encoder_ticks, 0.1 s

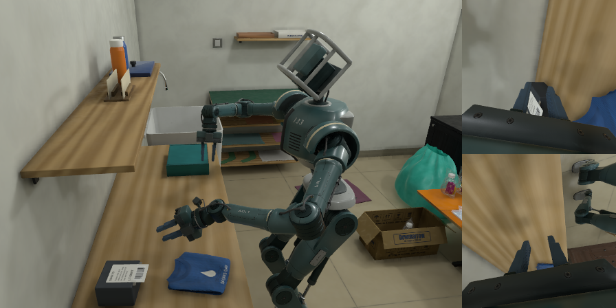R joints 67 55 -62 112 88 -83 -34, 444 -181 185, 10 34 -94, -99 7 -9, 35. L joints 58 54 -78 97 7 -36 -16, 633 261 127, 90 -12 -43, -42 6 -91, 30. Torso joints 407. Base. Camera 547 1252 866, -13 -90 -42, -99 14 0
2808,2675,1345,3326,3049,1098,1665,35,2708,2668,1163,3152,2129,1638,1868,30,407,0,0,2048

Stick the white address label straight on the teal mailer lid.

2807,2676,1346,3326,3050,1099,1663,35,2709,2667,1163,3154,2129,1636,1867,30,407,-3,29,2048
